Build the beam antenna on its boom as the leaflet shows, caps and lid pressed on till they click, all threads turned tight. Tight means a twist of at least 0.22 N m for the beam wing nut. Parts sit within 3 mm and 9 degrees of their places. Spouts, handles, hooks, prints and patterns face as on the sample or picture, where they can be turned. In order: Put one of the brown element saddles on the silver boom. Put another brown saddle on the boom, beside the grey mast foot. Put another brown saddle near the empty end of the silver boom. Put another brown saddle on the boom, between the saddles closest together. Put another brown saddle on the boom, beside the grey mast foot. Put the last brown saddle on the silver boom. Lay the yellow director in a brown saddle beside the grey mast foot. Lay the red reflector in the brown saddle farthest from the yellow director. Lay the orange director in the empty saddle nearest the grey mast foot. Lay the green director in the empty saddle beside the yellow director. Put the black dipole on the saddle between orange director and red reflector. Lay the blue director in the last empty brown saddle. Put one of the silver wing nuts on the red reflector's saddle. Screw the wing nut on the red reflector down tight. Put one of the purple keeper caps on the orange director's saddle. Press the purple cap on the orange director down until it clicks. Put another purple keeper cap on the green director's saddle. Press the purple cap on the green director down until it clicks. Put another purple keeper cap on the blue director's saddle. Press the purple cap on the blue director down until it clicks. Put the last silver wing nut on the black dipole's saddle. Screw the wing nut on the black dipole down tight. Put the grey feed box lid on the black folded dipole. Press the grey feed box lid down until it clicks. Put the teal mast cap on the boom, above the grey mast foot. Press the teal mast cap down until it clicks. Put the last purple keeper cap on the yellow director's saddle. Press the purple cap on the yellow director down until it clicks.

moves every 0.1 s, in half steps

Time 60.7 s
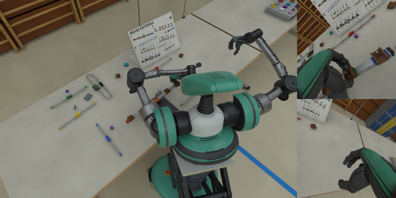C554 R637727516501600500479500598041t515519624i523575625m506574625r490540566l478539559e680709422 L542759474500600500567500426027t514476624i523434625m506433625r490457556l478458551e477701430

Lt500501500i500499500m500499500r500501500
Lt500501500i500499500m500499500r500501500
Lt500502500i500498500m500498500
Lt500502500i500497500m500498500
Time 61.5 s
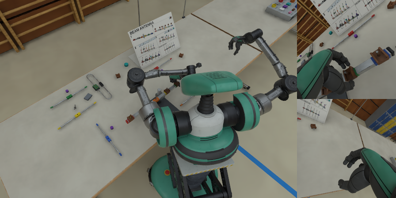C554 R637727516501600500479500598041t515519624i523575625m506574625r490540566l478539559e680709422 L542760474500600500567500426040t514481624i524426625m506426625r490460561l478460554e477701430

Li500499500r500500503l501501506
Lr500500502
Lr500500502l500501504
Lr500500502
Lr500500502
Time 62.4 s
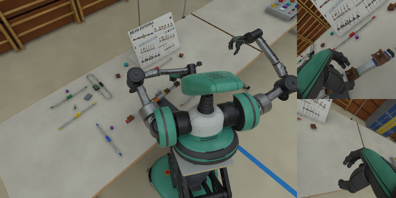C554 R637727516501600500479500598041t515519624i523575625m506574625r490540566l478539559e680709422 L542755474500600500567500426043t515482624i524424625m506424625r490460566l479461559e477700430

L498434500500502500500e497444482
L482444505500504500500e482462479
L463470513500504500500e470488480
L436494525500506500500e448504472
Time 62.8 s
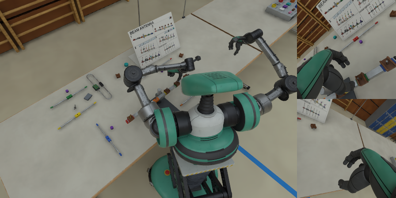C554 R637727516501600500479500598041t515519624i523575625m506574625r490540566l478539559e680709422 L537746476500600500565500424046t515483624i524423625m506423625r490460566l479461559e474692426

L416508532500508498500e437514465
L406518533500508500500e433518459
L404518533500508500500e437526459
Re500498498 L402518536502508500500e439530457
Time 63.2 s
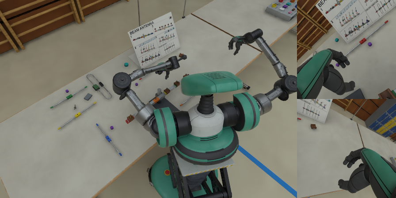C554 R637728516501600500479500598041t515519624i523575625m506574625r490540566l478539559e680709422 L516749483500600500560499420046t515483624i524423625m506423625r490460566l479461559e460696417

L402518536502508500500
L402516536502508500500
L402518534500508500500
L402518536500506500500
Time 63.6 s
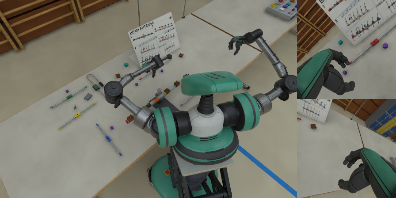C554 R637727516501600500479500598041t515519624i523575625m506574625r490540566l478539559e680709422 L495753491501600500555499417046t515483624i524423625m506423625r490460566l479461559e450702408

L404518535502506500500
L404516535502508500500e478512470
L402516536502508500500e482508473
L402516536502508502500
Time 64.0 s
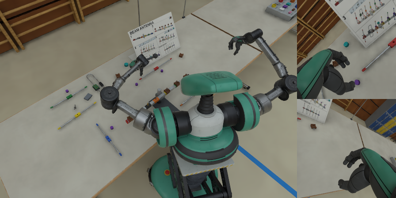C554 R637727516501600500479500598041t515519624i523575625m506574625r490540566l478539559e680709422 L474757499501600500551500414046t515483624i524423625m506423625r490460566l479461559e445705402

L402518536502506502500
L402516536502506500500
L404516535502508500500
L402516536502508500500
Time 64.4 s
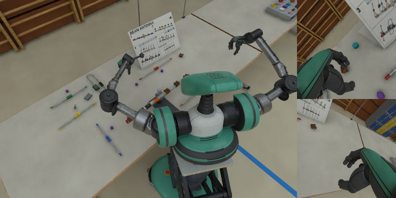C554 R637727516501600500479500598041t515519624i523575625m506574625r490540566l478539559e680709422 L453761506501600500545500411046t515483624i524423625m506423625r490460566l479461559e444709400

L404516535502506500500e507508515
L414518533502506502500
L428518530502506502500
L457524517
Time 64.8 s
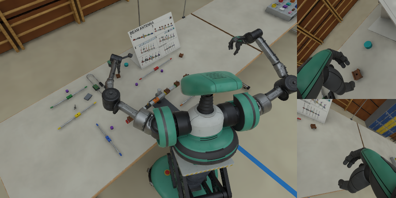C554 R637727516501600500479500598041t515519624i523575625m506574625r490540566l478539559e680709422 L436765513500600500542500409046t515483624i524423625m506423625r490460566l479461559e446711404

L483524507
L498514502
L502504500
hold
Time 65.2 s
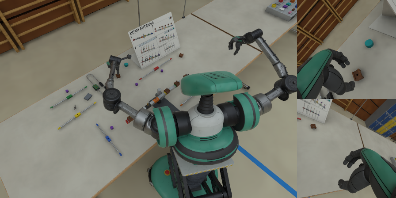C554 R637727516501600500479500598041t515519624i523575625m506574625r490540566l478539559e680709422 L435768513500600500541500409046t515483624i524423625m506423625r490460566l479461559e446713405

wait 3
L500498500
hold
hold
L500506502500502500500
L500518502500504500500
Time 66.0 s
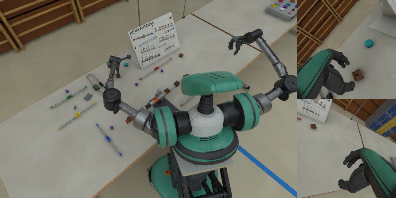C554 R637727516501600500479500598041t515519624i523575625m506574625r490540566l478539559e680709422 L435769514500600500541500409046t515483624i524423625m506423625r490460566l479461559e446713405

L498538504500504500500
L498550506500506500500
L500548504
L500540500t500497500i500503500m500503500
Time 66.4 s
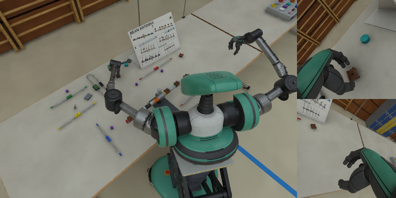C554 R637727516501600500479500598041t515519624i523575625m506574625r490540566l478539559e680709422 L435779515500600500538500407046t515483624i524423625m506423625r490460566l479461559e448717407

L500530500t500496500i500501500m500502500
L500520500t501490499i500504500m500504499r500500498l500499498
L500512500t500498500i500501500m500501500r499500500l501500500
Lt500502500r500500501l500500501e502494502
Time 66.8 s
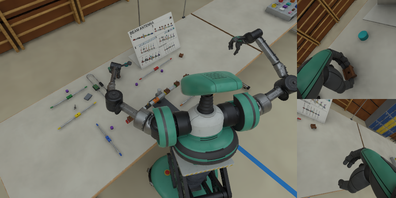C554 R637727516501600500479500598041t515519624i523575625m506574625r490540566l478539559e680709422 L435783515500600500538500407036t515477624i524426625m506426625r490460565l479461559e448719408

Lr500500501
L500496498t500499500i500503500m500503500
Lt500496500i500505500m500505500
Lm500505500
